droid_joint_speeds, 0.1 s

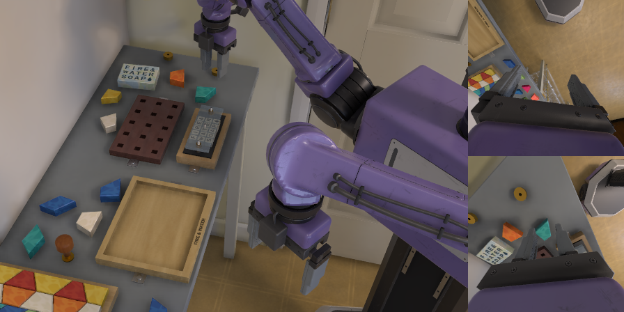R joints 154 34 -98 107 56 -60 -121, 20 -661 85, 0 1 -100, -20 98 1, 38. L joints 132 5 76 82 99 108 -143, 419 -67 279, 0 0 -100, 0 100 0, 94. Torso joints 727. Camera 821 213 973, -50 -49 -71, -73 68 5

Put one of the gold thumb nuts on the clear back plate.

[-0.06, 0.67, -0.24, -0.65, 0.44, -0.27, 0.19, 0.59, 0.02, 0.01, 0.00, -0.03, 0.00, 0.03, -0.04, 0.00, -0.014]
